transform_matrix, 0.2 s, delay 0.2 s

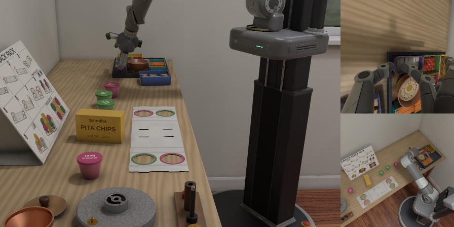R 386 -576 71, 3 -49 -87, -48 -77 42, 16, tips 0 -21 176, 30 119 161, 0 18 178, -30 122 159. Base. Camera 1252 1099 521, -53 -77 -35, -83 56 2
matrix: 0.878 -0.478 0.032 0.386 -0.402 -0.771 -0.493 -0.576 0.260 0.420 -0.869 0.071; gripper: 0.016; thumb: 0.000 -0.021 0.176; index: 0.030 0.119 0.161; middle: 0.000 0.018 0.178; ring: -0.030 0.122 0.159
base: 0.000 0.000 0.000

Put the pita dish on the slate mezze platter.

matrix: 0.884 -0.452 -0.118 0.370 -0.453 -0.767 -0.455 -0.527 0.115 0.456 -0.883 0.105; index: 0.030 0.125 0.157; ring: -0.030 0.125 0.156
